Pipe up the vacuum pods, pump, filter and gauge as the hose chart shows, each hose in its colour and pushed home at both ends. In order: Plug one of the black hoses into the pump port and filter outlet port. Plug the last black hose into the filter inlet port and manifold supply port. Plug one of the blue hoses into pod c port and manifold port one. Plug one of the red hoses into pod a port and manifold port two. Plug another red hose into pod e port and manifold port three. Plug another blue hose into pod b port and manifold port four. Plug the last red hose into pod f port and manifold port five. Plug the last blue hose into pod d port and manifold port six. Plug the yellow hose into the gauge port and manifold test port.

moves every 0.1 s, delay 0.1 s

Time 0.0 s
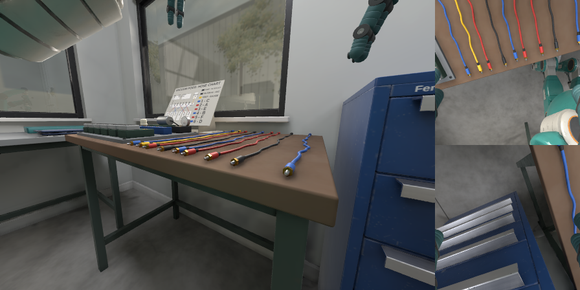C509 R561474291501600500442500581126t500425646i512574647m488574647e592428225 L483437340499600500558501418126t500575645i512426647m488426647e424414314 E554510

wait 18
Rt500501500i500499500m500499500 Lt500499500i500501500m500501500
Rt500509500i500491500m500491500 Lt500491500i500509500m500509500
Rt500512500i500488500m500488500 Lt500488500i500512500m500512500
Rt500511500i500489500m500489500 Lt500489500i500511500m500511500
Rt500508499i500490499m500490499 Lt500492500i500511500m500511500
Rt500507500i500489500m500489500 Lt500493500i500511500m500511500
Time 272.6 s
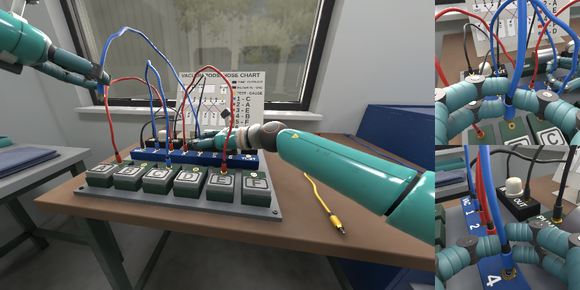C523 R485542360417523551553504584002t500488629i512504630m488510630e567529264 L442499332538546581590504456002t500512630i512495631m488491630e374509238 E500523

Rt500509495i500492496m500493497
Rt500506497i500495498m500496498
Rt500507496i500494497m500495498
Rt500508495m500494497
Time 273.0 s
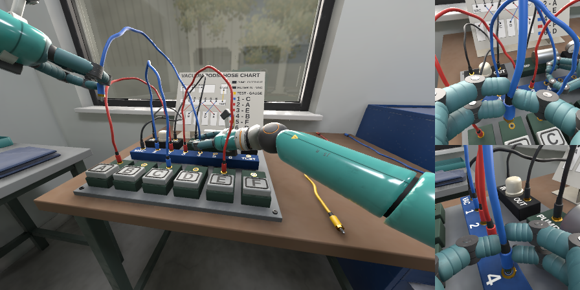C523 R485542360417523551554504584002t500488629i512504630m488510630e567529264 L442499332538545581590504456002t500512630i512495631m488491630e374509238 E500523

Rt500510495i500492496m500493497
R500502500t500512493i500490495m500491496
R500506500500500499500t500514491i500489493m500490494
R500510501m500489494
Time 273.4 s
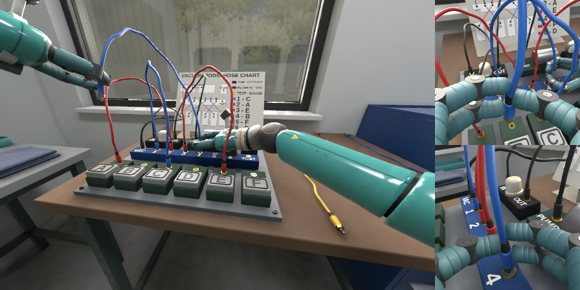C523 R485542360417523551554504584002t500488629i512504630m488510630e567529264 L442499332538546581590504456002t500512630i512495631m488491630e374509238 E500523

R500513500i500489493
R501516499m500490495
R501518499
R501519499
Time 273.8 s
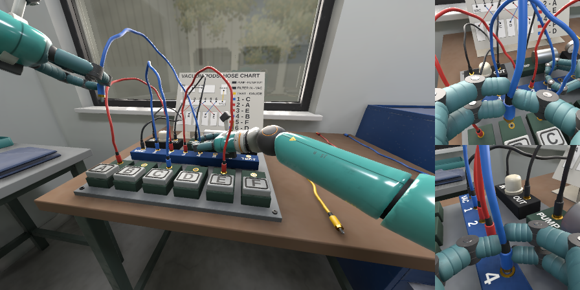C523 R484544361417522552554504584001t500488629i512504630m488509629e566529264 L442499332538545581590504456002t500512630i512495631m488491630e374509238 E500523

hold
R502514500
R502510500
R502507500
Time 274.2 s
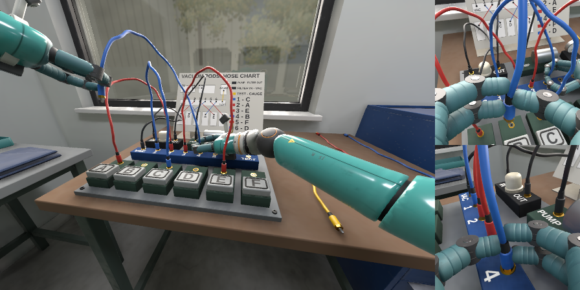C523 R484545361417523552554504584001t500488628i512503629m488509629e565529264 L442499332538546581590504456002t500512630i512495632m488491630e374509238 E500523

hold
hold
hold
hold
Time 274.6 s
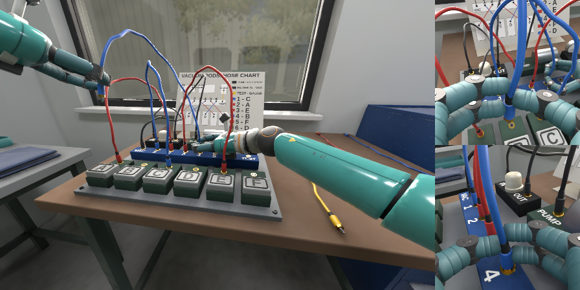C523 R484544361417523551554504584001t500488629i512503629m488509629e566529264 L442499332538546581590504456002t500512630i512495632m488491630e374509238 E500523

R501503500
R500500500
R500499501
Rt500513492
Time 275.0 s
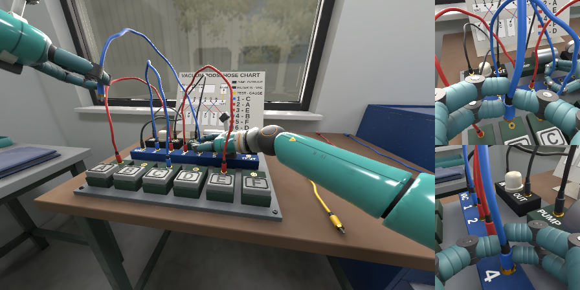C523 R484544360418524551554504584001t500488629i512503629m488509629e567529264 L442499332538546581590504456002t500512630i512495632m488491630e374509238 E500523

Rt500509495i500496497m500495497
Rt500499499i500507500m500503500
Rt500493500i500514501m500509501
R500500500t500492501i500514501m500509502
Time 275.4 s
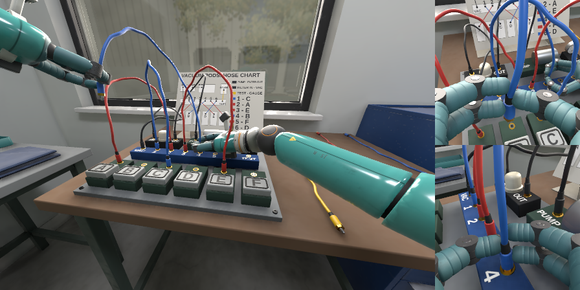C523 R484544361418524551554504584005t500487629i512507630m488511629e567529264 L442498332538545581590504456002t500512630i512495631m488491630e374509238 E500523

Rt500492501i500511501m500508501
Rt500497501i500505501m500503501
Ri500501500m500501500
hold
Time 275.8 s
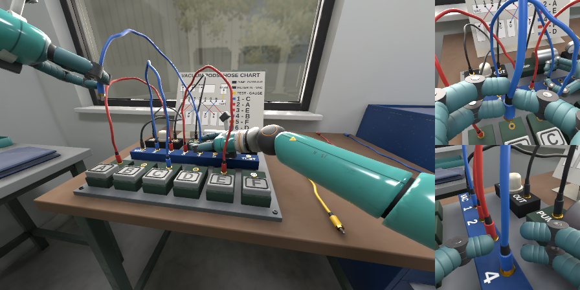C523 R484544361418523551554504584023t500479630i512519631m488519631e566529264 L442499332538545581590504456002t500512630i512495631m488491630e374509238 E500523

hold
hold
hold
hold
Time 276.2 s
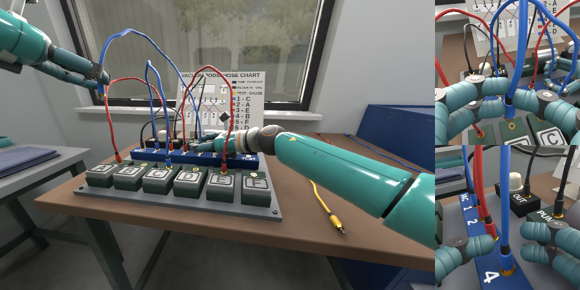C523 R484544361417523551554504584022t500480630i512519631m488519631e566529264 L442499332538545581590504456002t500512630i512495631m488491630e374509238 E500523

hold
R500502500
hold
hold
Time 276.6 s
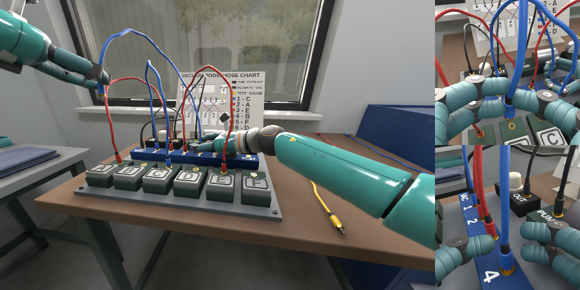C523 R484544361417523551554504584022t500480630i512519631m488519631e566529264 L442499332538545581590504456002t500512630i512495631m488491630e374509238 E500523

hold
hold
hold
R512495492 L504520504504500499500
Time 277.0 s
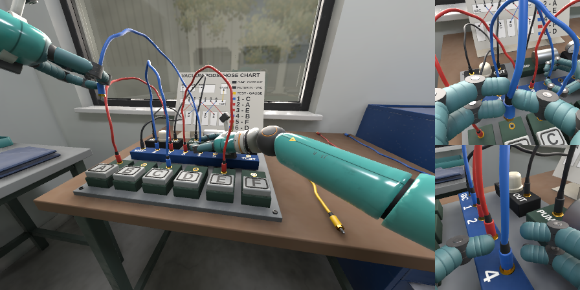C523 R484544361417523551554504584022t500480630i512519631m488519631e566529264 L442499332538545581590504456002t500512630i512495631m488491631e374509238 E500523

R524489485 L508539508507500497500
R531485482 L510547509508500496500
R532479481500500500500 L509544509509500496500
R534476481498501499500e536499486 L508542508507500497500
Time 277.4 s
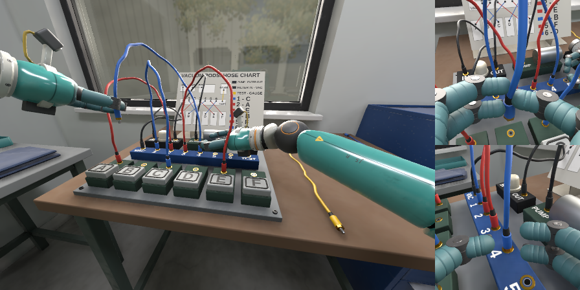C523 R494538354418524552554503584022t500480630i512519631m488519631e577531260 L445513336540536585590504456002t500512630i512495631m488491631e379520233 E500523

R536475482496502498500t500504500i500496500m500496500 L507539507505500498500
R538475484494502496500t500504498i500497499m500497499 L506535507504500498500
R542477485491503495500t500503500i500497500m500497500 L505533507
R544481486488505494500t500504498i500497499m500497499 L504529507
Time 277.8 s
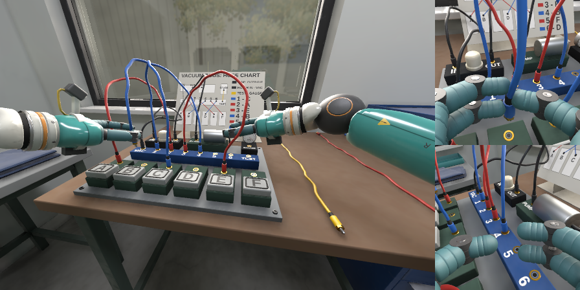C523 R510528347421531553557507582016t500483629i512516630m488516630e593528255 L448529339541528587590504456002t500512630i512495631m488491631e386531226 E500523

R546484487486506492500t500500501i500499500m500499500 L503525506501500500500
R547485488485506491500t500503498i500496499m500496499e531474496 L501515504
R547485489485506491500t500499501i500501501m500500501 L500506501
R547486489485506491500i500501501
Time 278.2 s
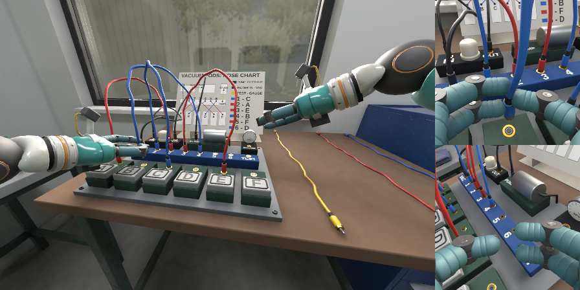C523 R530521341430550551566516574011t500485628i512514630m488514630e608518252 L449538341541527587590505456002t500512630i512495631m488491631e389534225 E500523

R547487489485506491500m500502501
R547488489485506491500
R547489489484507490500
R545492490485508491500
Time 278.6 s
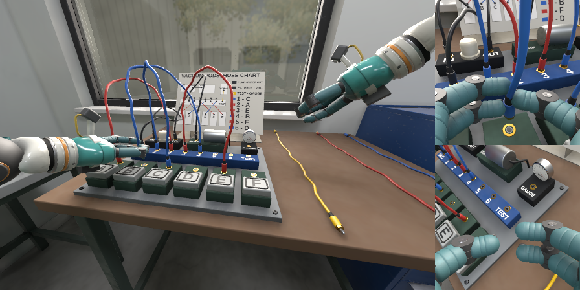C523 R551516336443569544575522563014t500484630i512515631m488515631e619505250 L449538341541527587590505456002t500512629i512495631m488491631e390534225 E500523

R543497491486509492500
R542502491486510492500
R540506492487511491500e507486496
R538510493488512491500
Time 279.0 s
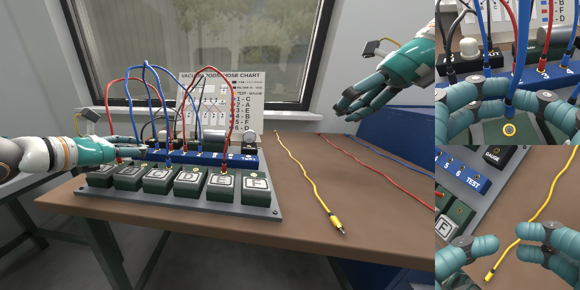C523 R570516331458584535586523546014t500484630i512515631m488515631e625494248 L449538341541527587590505456002t500512629i512495631m488491631e390534225 E500523

R538513494488513492500 L500500500
R538514494489513492500
R538514494489512491500
R538513494488512492500
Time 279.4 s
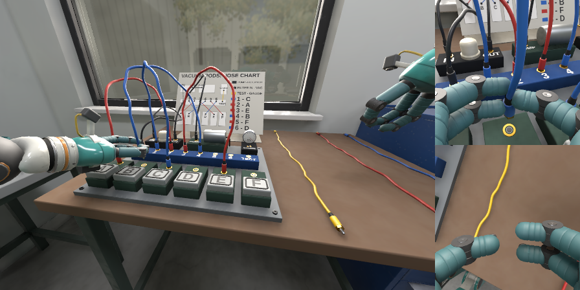C523 R587522328475593527595519525014t500484630i512515631m488515631e628490246 L449538341541527587590505456002t500512629i512495631m488491631e390534225 E500523

R538513494488513492500
R537514494489513491500
R537514494489513491500 Lt500492495i500508495m500506496
R534516494490511493500 Lt500492496
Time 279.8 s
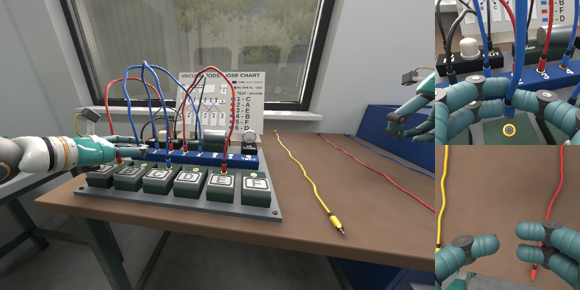C523 R604528325490599513599510504014t500484630i512515631m488515631e628486247 L449538341541527587590505456001t500512629i512495631m488491631e390534225 E500523

R529520495491510494500
R522526497493507495500
R516530498495505496500
R509534498497503497500
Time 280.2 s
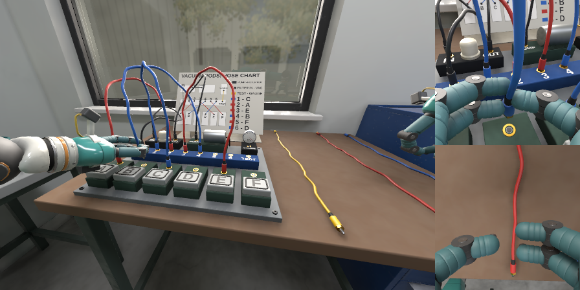C523 R616537323499600502599502490014t500484630i512515631m488515631e627487249 L449538341541527587590505456002t500512629i512495631m488491631e390534225 E500523

R504535499
R502523499
R500508500
hold
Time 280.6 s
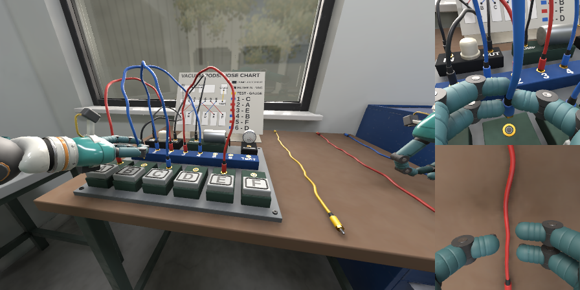C523 R618549323501600500599499488014t500484630i512515631m488515631e626492249 L449538341541527587590505456002t500512629i512495631m488491631e390534225 E500523

hold
R500500500500501500500
hold
hold
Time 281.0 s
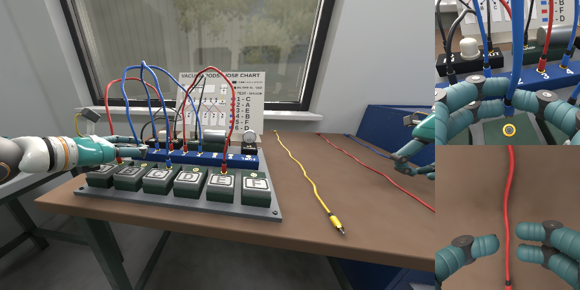C523 R618549323501600500599499487014t500484630i512515631m488515631e626492249 L449538341541527587590505456002t500512629i512495631m488491631e390534225 E500523

hold
hold
hold
hold
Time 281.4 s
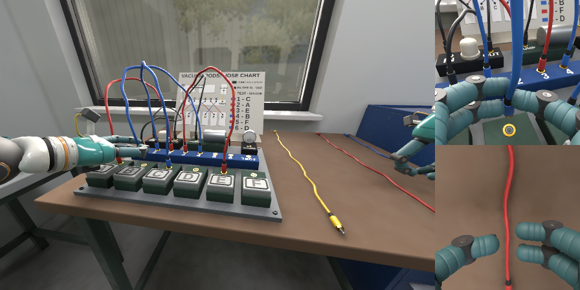C523 R618549323501600500599499487014t500484630i512515631m488515631e626492249 L449538341541527587590505456002t500512629i512495631m488490631e390534225 E500523

hold
L500501500496500502500
L501503501492500504500
L501503501491500505500m500508496
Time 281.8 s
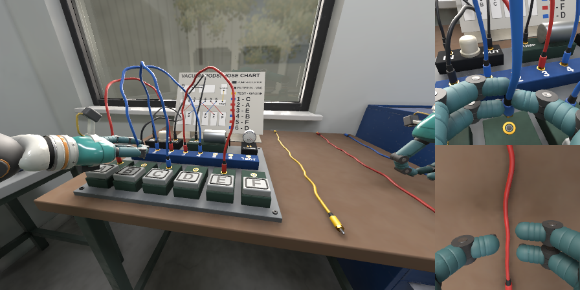C523 R618549323501600500599499487014t500484630i512515631m488515631e626492249 L449538341540531586590505456002t500512629i512495631m488490631e389534226 E500523

L501503501491500505500
L501504501491500505500
L501505501492501504500t500491495i500509495
L500505500495501503500
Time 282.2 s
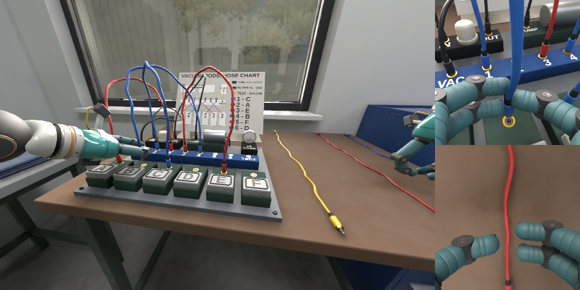C523 R618549323501600500599499487014t500484630i512515631m488515631e626492249 L450541341538545581589506455002t500512629i512495631m488490631e388530232 E500523

L500505500t500492496i500508495m500507496
L500507500499500500500
L500507500
L500505500
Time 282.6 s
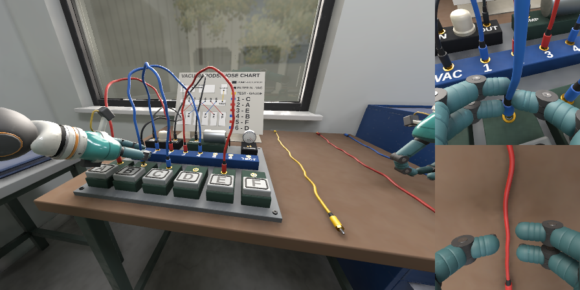C523 R618549323501600500599499487014t500484630i512515631m488515631e626492249 L449543342537548579589506454001t500511629i512495631m488490631e387529233 E500523

Lt500491495i500509495m500508496
Li500509494m500509495
Lt500489494i500510494
L500503500
L500507500
L500510500499500501500
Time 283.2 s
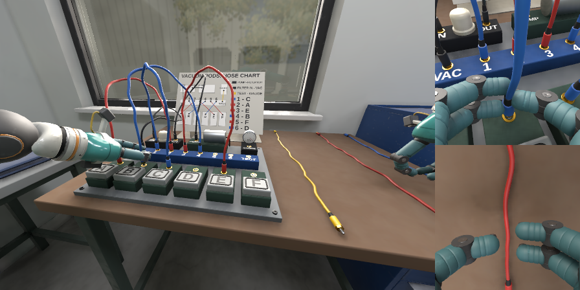C523 R618549323501600500599499487014t500484630i512515631m488515631e626492249 L449544342538548579589506454001t500511629i512496631m488490631e388529233 E500523

L500510500
hold
hold
hold
L499504500
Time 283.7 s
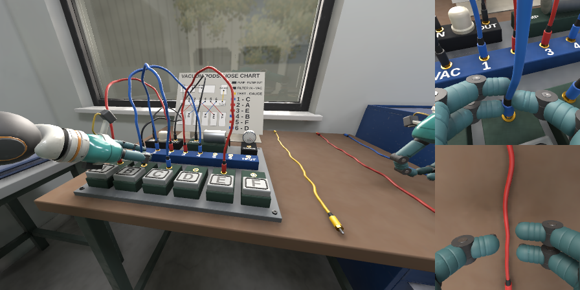C523 R618549323501600500599499487014t500484630i512515631m488515631e626492249 L450544342537548579589506454001t500511629i512496631m488490630e388529234 E500523

L500501500500500500500t500490494
Lt500495496i500504496m500505497
Lt500504500i500492499m500496499
Lt500510501i500485500m500490500
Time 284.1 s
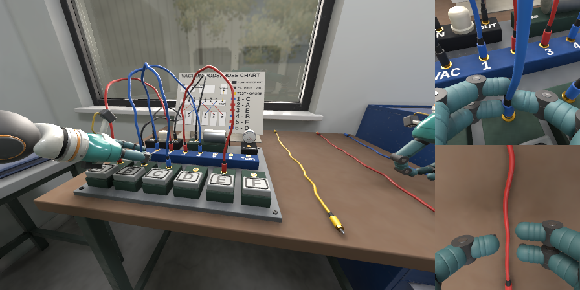C523 R618549323501600500599499487014t500484630i512515631m488515631e626492249 L450544342537549579589506454001t500511629i512496631m488490630e388529233 E500523

Lt500511502i500484500m500489501
L500499501m500491501
Lt500503500i500495500m500496500
Lm500499500
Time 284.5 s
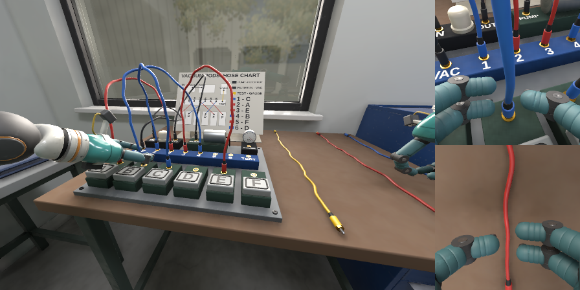C523 R618549323501600500599499487014t500484630i512515631m488515631e626492249 L450544342537548579589506454024t500521630i512481630m488480631e388529233 E500523

hold
hold
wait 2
L500501499505503495500
L500500498510506491500
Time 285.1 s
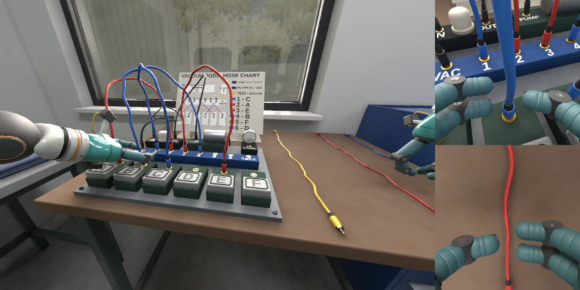C523 R618549323501600500599499487014t500484630i512515631m488515631e626492249 L450544342538547579588506454026t500522629i512479630m488479631e388529233 E500523

L499500497513506490500
L499499497514506490500
R500500500 L499500498513507490500
L498499499512506490500
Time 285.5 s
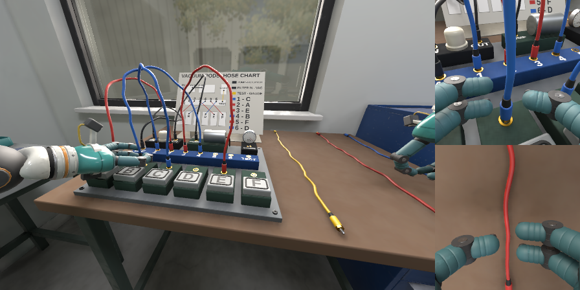C523 R618549323501600500599499487014t500484630i512515631m488515631e626492249 L450544341552526582584503446026t500522629i512479630m488479631e384528228 E500523

L498499499508503494500
L499500499503501498500
hold
hold
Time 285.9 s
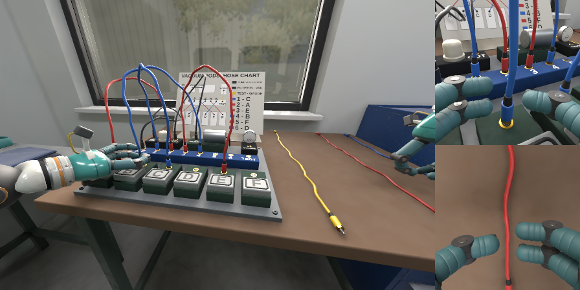C523 R618549323501600500599499487014t500484630i512515631m488515631e626492249 L450543340557514581582502443026t500522629i512479630m488479631e379522229 E500523

hold
Lt500494500i500505500m500505500
hold
Li500505500m500505500
Lt500497500i500505500m500505500
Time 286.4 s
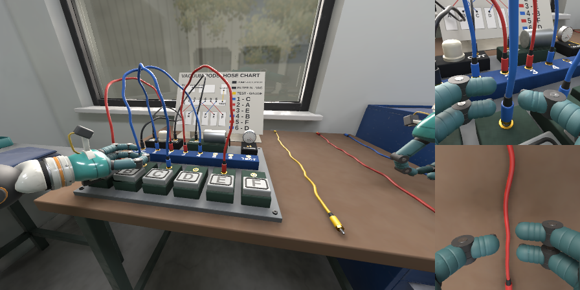C523 R618549323501600500599499487014t500484630i512515631m488515631e626492249 L450543340557514581582501443017t500517629i512483630m488483631e379522229 E500523

Li500505500m500505500
Lt500498500i500505500m500505500
Lt500497500i500505500m500505500
Lt500496500i500505500m500505500
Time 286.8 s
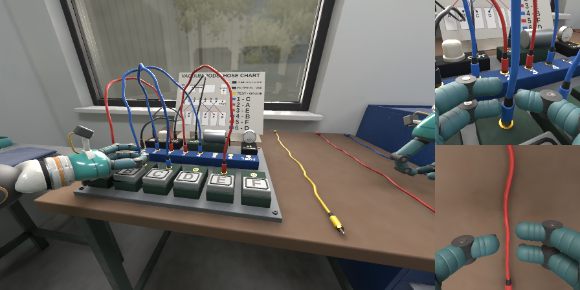C523 R618549323501600500599499487014t500484630i512515631m488515631e626492249 L450543340557514581582501443009t500515629i512488631m488488631e379522229 E500523

L500500500t500496500i500505500m500501500
Lt500501500i500505500m500500499
Li500505500
Li500506499
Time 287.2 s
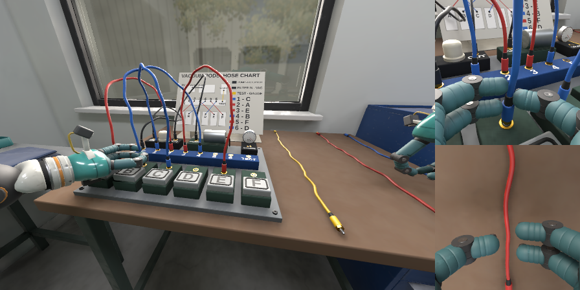C523 R618549323501600500599499487014t500484630i512515631m488515631e626492249 L450543340557514581582502442006t500514630i512493631m488489631e379522229 E500523

Li500506500
Lt500497499i500501499m500501500
Lt500494498i500502498m500503499
Lt500494497
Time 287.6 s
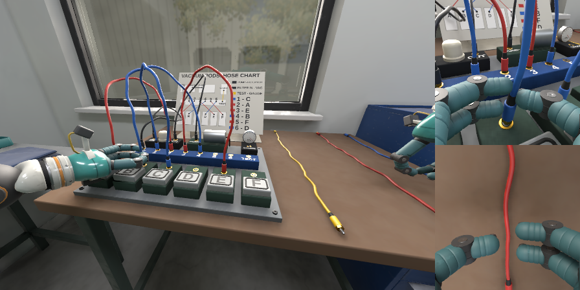C523 R618549323501600500599499487014t500484630i512515631m488515631e626492249 L450543340557514581582501442006t500515630i512496631m488490630e379522229 E500523

Li500503498
hold
hold
L500500501497500499500t500491495i500506496m500506497
